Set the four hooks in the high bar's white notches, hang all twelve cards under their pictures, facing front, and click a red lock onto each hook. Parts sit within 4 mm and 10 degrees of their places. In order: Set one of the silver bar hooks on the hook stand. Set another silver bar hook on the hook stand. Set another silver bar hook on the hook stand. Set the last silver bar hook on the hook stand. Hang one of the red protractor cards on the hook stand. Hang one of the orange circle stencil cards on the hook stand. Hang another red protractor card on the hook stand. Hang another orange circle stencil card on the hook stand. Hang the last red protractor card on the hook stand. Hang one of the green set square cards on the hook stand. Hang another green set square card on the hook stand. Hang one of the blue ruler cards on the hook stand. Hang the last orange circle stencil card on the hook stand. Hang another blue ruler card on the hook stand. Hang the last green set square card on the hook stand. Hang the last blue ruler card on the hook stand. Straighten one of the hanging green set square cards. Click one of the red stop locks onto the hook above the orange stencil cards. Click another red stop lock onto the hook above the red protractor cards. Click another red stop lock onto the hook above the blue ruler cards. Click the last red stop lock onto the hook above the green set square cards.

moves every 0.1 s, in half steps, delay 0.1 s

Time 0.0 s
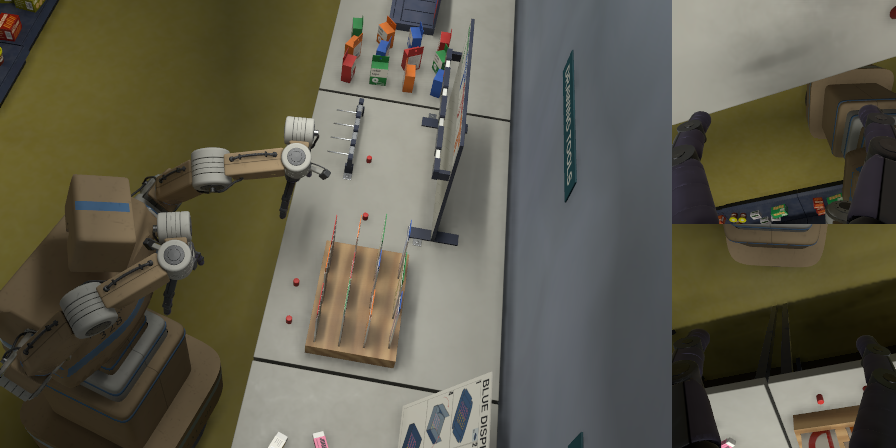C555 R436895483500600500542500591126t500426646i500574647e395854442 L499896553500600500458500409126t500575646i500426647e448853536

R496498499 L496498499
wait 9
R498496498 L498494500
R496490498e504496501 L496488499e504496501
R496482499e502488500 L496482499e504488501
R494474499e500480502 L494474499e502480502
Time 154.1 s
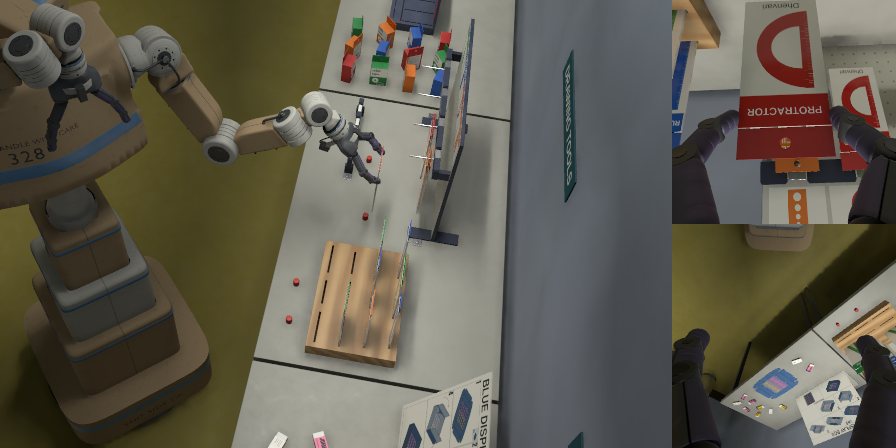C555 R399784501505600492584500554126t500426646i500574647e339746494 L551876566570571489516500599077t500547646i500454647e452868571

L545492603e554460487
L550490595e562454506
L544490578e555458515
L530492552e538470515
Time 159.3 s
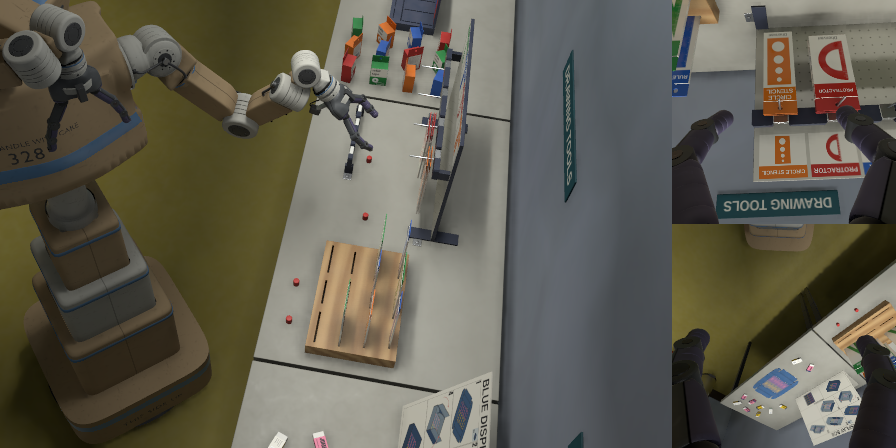C555 R399784501505600492584500554126t500426646i500574647e339746494 L543851570570571490515499599091t500554646i500446647e463861587

hold
B502503500
B510511500
B521523501
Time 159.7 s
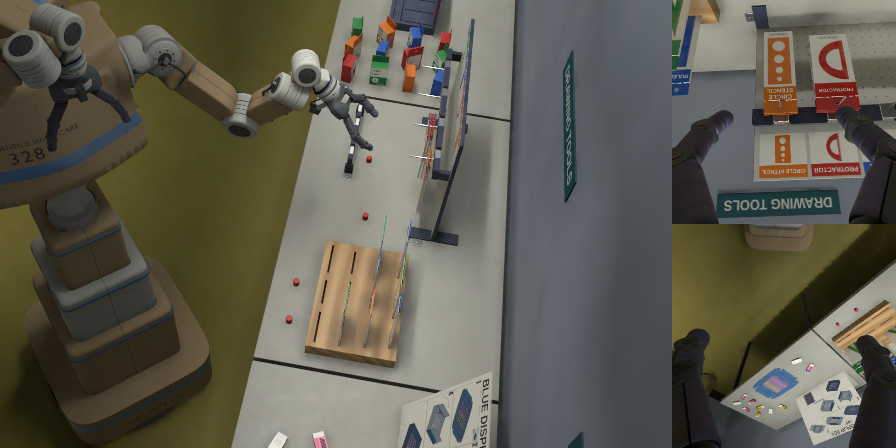C555 R399784501505600492584500554126t500426646i500574647e340746494 L543850570570571490515499599091t500554646i500446647e463861586

B529532501
B530535501
B527530501
B517519501
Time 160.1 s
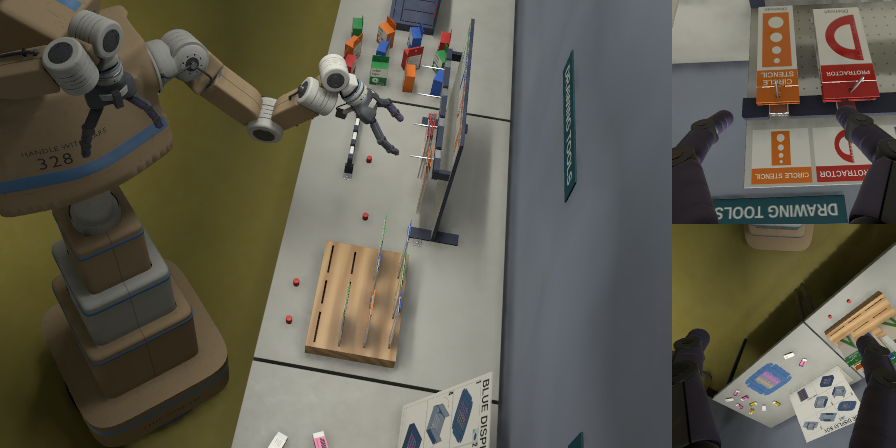C555 R418784498505600492584500554126t500426646i500574647e356747491 L561851568570571490515499599091t500554646i500446647e478861584

hold
hold
hold
hold
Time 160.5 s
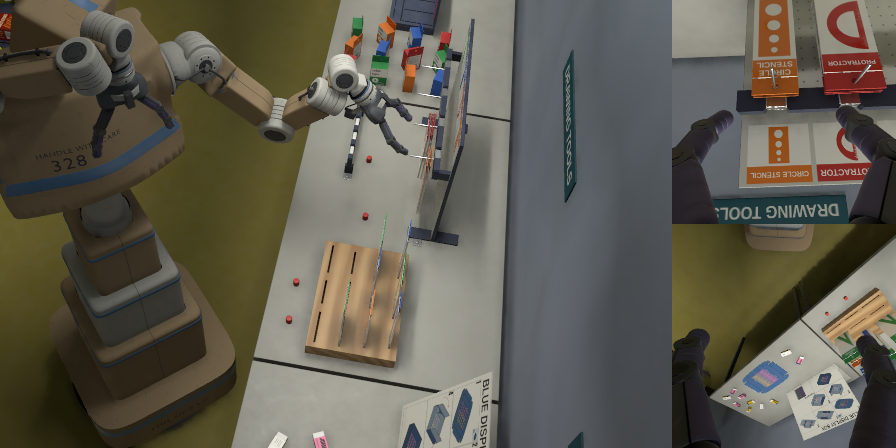C555 R419783498506600492584500555126t500426646i500574647e360745490 L563850568570570490515499599091t500554646i500446647e484861584

hold
hold
hold
hold
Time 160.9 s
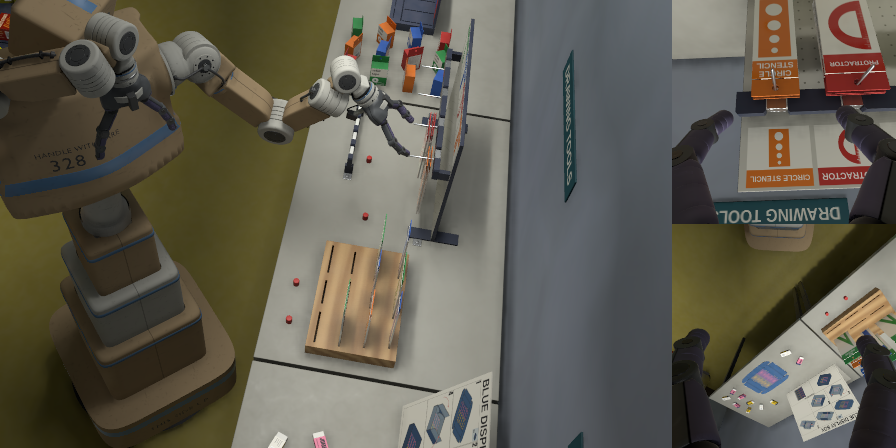C555 R422784497505600492584500555126t500426646i500574647e362746490 L565851567570571490515499599091t500554646i500446647e485861583

hold
hold
L491502489
L483506474
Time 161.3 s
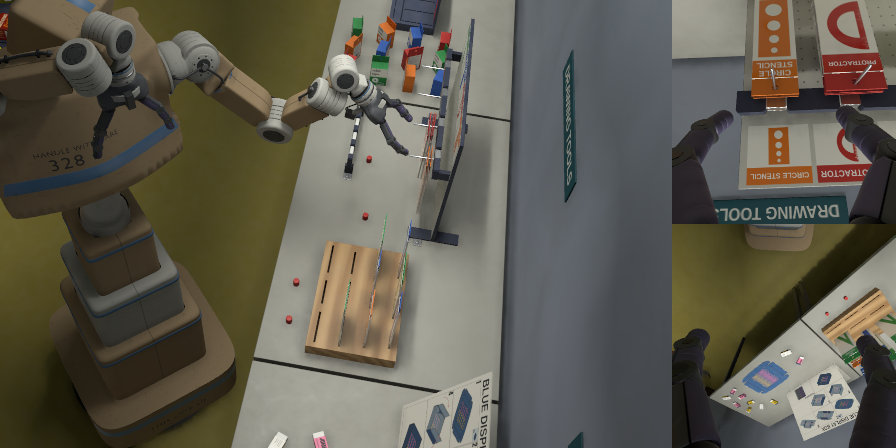C555 R421784498505600492584500555126t500426646i500574647e361746490 L564850567570571490515499599091t500554646i500446647e485861583

L472510452
L460514434
L450522417
L446526406
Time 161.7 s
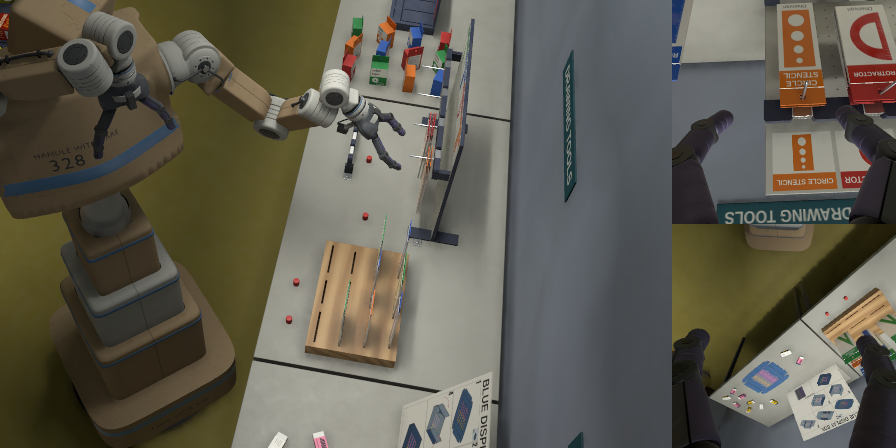C555 R421784498505600492584500555126t500426646i500574647e361746490 L558854556570571490514499599091t500554646i500446647e483862587

L442528400
L441528398
L441530398
L441528398
